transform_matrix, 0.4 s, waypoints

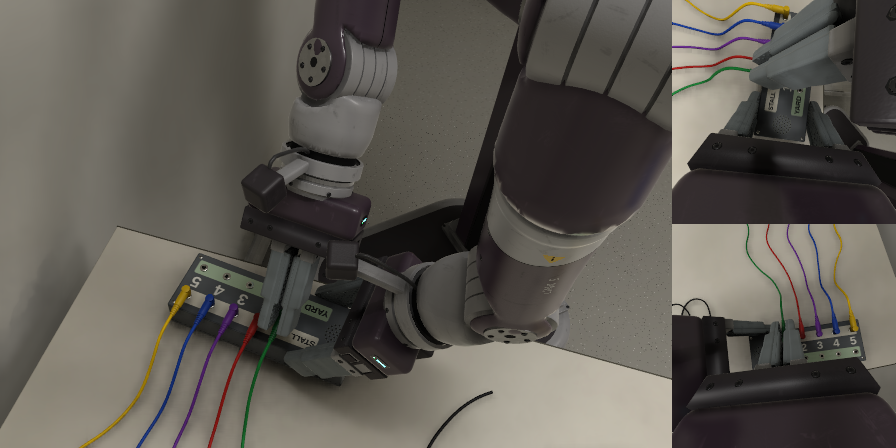R 416 240 876, 45 43 -78, 68 -73 0, 7. L 380 247 834, 44 -48 -76, -74 -68 0, 65. Camera 533 537 1460, -29 -51 -81, -90 43 5
right matrix: 0.576 0.680 0.454 0.416 0.530 -0.734 0.425 0.240 0.622 -0.004 -0.783 0.876; gripper: 0.007
left matrix: 0.512 -0.735 0.444 0.380 -0.557 -0.678 -0.479 0.247 0.653 -0.002 -0.757 0.834; gripper: 0.065

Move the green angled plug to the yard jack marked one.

right matrix: 0.571 0.686 0.451 0.395 0.540 -0.728 0.423 0.221 0.618 0.002 -0.786 0.874; gripper: 0.000
left matrix: 0.519 -0.735 0.436 0.380 -0.565 -0.678 -0.471 0.246 0.641 -0.002 -0.767 0.830; gripper: 0.054
